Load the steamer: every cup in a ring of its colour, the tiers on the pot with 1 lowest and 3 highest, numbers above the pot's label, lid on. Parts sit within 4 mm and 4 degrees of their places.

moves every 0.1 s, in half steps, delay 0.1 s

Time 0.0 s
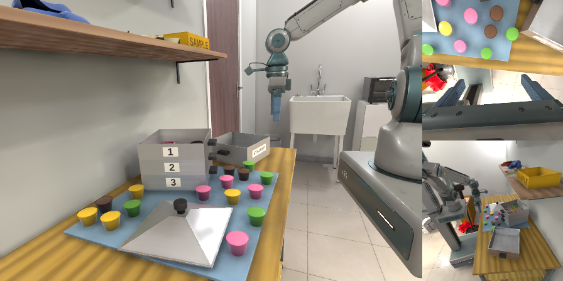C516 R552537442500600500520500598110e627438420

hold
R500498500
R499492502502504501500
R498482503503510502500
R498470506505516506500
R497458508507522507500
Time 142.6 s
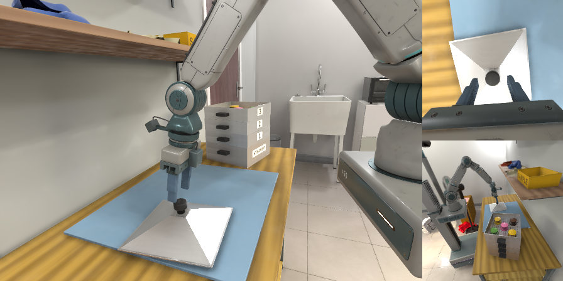C516 R476570378484598506536500593056e542447356

hold
R497526501
R497552501
R497556501
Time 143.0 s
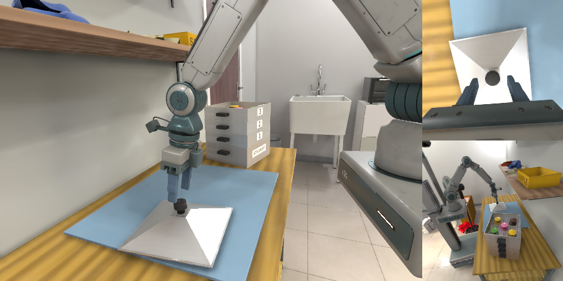C516 R476571378483598506536500593056e541447356

R499536502
R502516501
hold
hold
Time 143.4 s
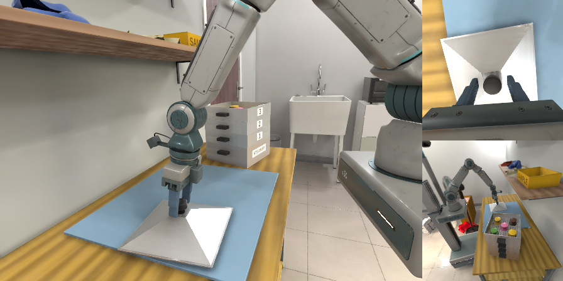C516 R475580378484598506536500593056e536452357

R500500500500500500460
R500500500500500500460
R500500500498500499460
hold
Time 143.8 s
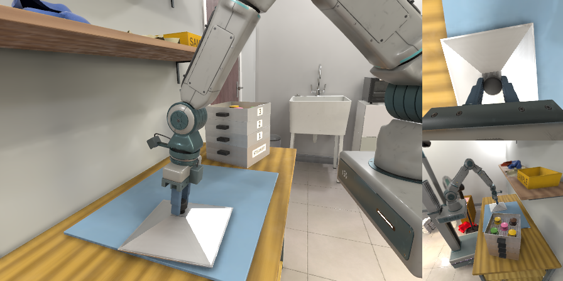C516 R475580378484598506536500593033e536452357

hold
hold
R500476500
R502452504
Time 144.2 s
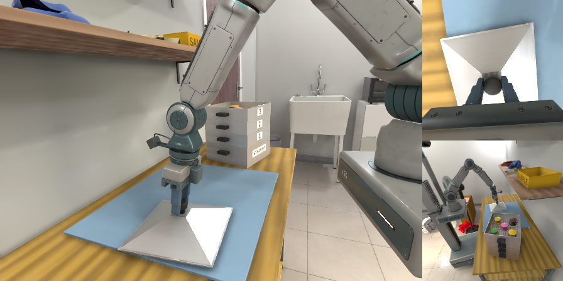C516 R476580378484599506536500593033e536452357

R507428522
R516418543502502501500e546456507
R523414565502506501500
R528416575500508500500
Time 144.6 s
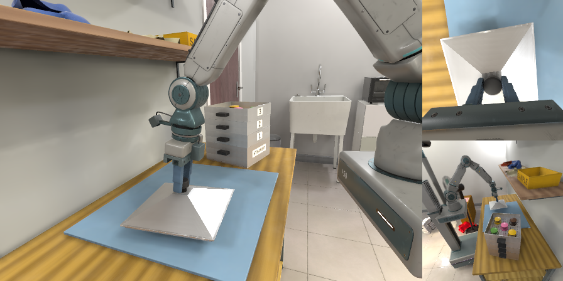C516 R478565384484599506537500593033e543445358

R531420582500508500500
R531424585500508500500
R533426586500508500500
R533428589500508500500
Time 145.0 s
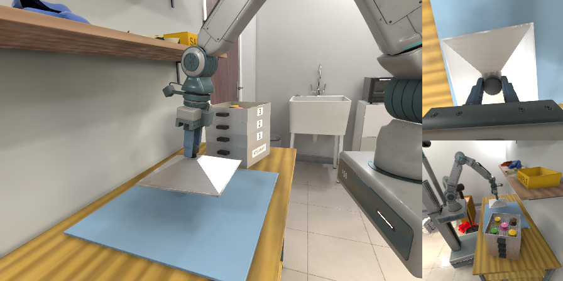C516 R485549401485599507542500591033e553436365

R532430590500506500500
R532432590500506500500
R532434590500508500500
R534436594500508500500
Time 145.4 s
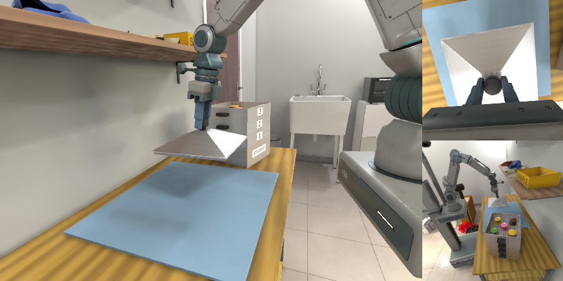C516 R492535420485599507546500589033e561432371

R534438594502508501500
R536440595502508501500
R535442597500508500500
R536444600500508500500
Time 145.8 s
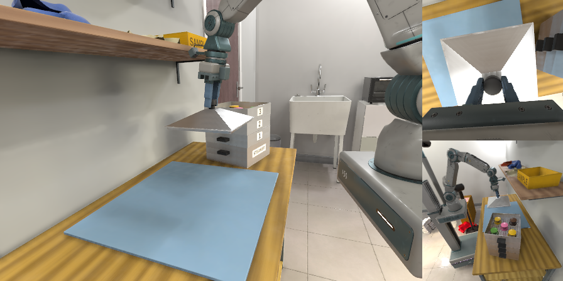C516 R500523439485599509551500586033e566430377

R536450600500508500500
R538452599502508501500
R539456602502508501500e488514538
R539460605500508500500
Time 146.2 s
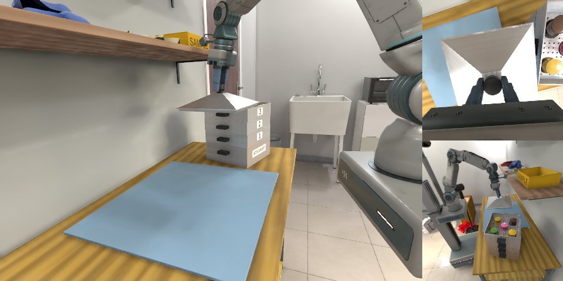C516 R508513460486599509556500583033e567431385

R537466605500508500500
R540470608502508501500
R541478609502508501500
R541484609500508500500
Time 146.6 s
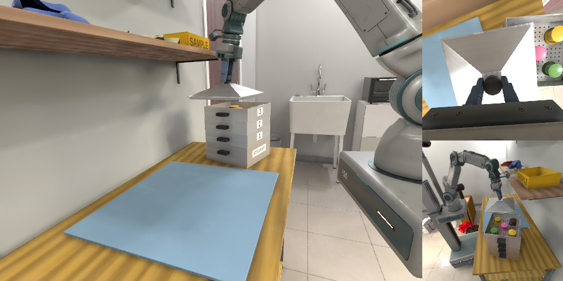C516 R516506482486599510561500580033e564436396

R540496608500508500500
R540508608502506501500
R538522599502506501500
R535532590500508500500
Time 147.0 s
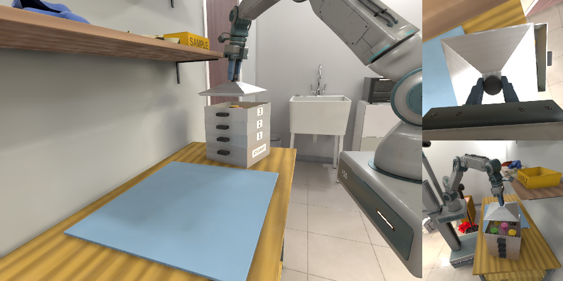C516 R525506504487599511564501577033e562445412

R525538566501508498500
R516536543
R506520519502502501500
hold
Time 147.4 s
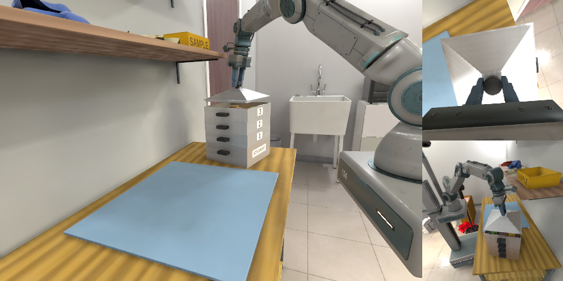C516 R530514516488599511568500574033e563454425

hold
hold
R501498498
R501500498
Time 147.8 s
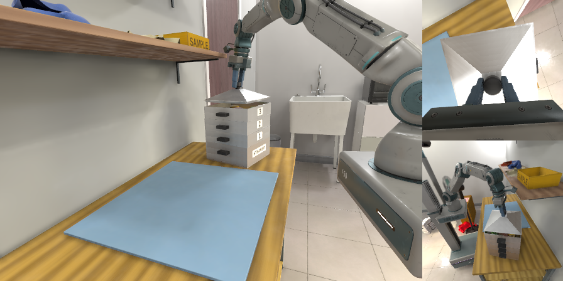C516 R530514517487599512568500574033e563455425

R499512497498500496500
R498526496497502493500
R499530497
R499520497
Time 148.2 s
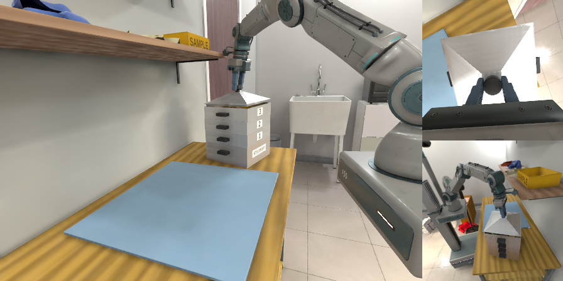C516 R530518516490599510568499573033e562456426

R501510498
R500508500
hold
hold
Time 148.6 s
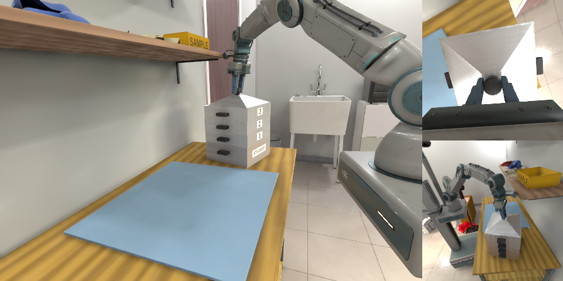C516 R530521516490599510568499573033e561457426

R500498500
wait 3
R500500500500500500537
hold
hold
